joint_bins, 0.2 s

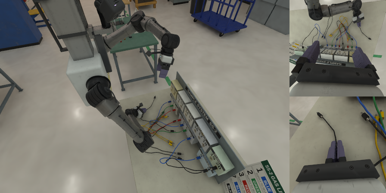R joints 33 32 -110 114 -43 -73 -81, 299 -48 36, 81 35 -47, 40 -92 0, 4. L joints 117 -3 -97 80 140 -79 64, 401 -165 524, -34 -21 -92, 17 94 -28, 94. Torso joints 511. Base. Camera 175 -768 1033, 13 66 -74, 96 -26 -6

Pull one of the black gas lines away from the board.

114 114 130 127 123 107 122 15 128 128 128 128 128 128 128 255 128 128 128 128
